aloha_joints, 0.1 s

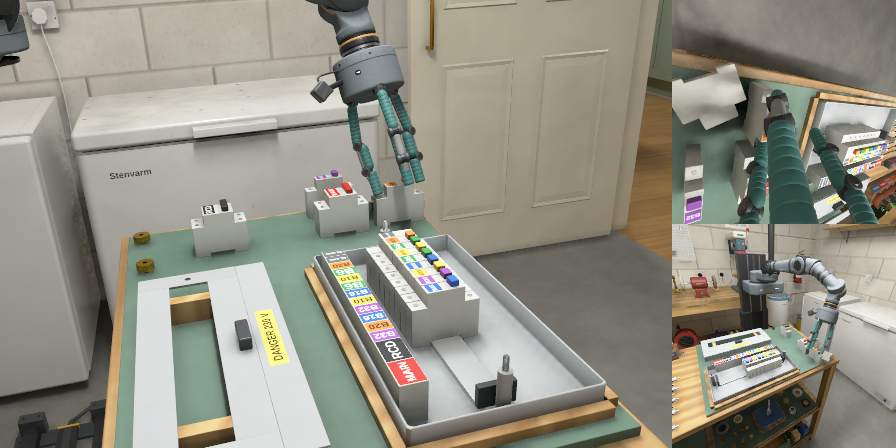R joints -9 -2 74 44 -50 71 -52, 759 -9 91, 15 -42 -89, 82 -46 35, 66. Torso joints 873. Base. Camera 440 -896 428, 21 89 -40, 97 -25 -5
[-0.155, -0.027, 1.295, 0.772, -0.877, 1.247, -0.909, 0.52, 0.873, 0.000, 0.000, 0.000]

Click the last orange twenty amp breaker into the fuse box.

[-0.155, -0.027, 1.299, 0.767, -0.877, 1.248, -0.909, 0.34, 0.873, 0.000, 0.000, 0.000]
